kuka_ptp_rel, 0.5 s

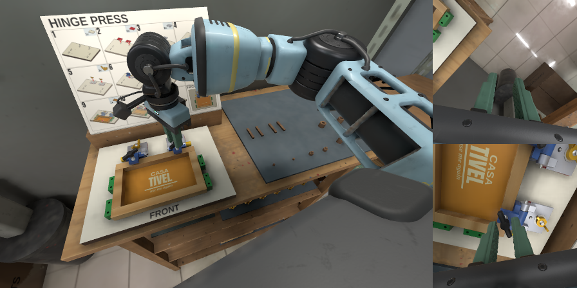R joints 127 21 -90 92 -83 92 -40, 519 -66 99, 0 0 -100, 93 36 0, 20. L joints 145 63 -82 116 -65 111 -96, 401 308 244, 0 0 -100, -42 91 0, 25. Torso joints 370. Base. Head -26 48. Camera 198 -35 419, 60 -29 -74, -44 -90 0

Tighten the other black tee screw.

R: PTP_REL {A1 -0.68, A2 0.09, A3 -0.08, A4 -0.12, A5 -0.25, A6 -0.41, A7 -3.16}
R: GRIP(0.2)
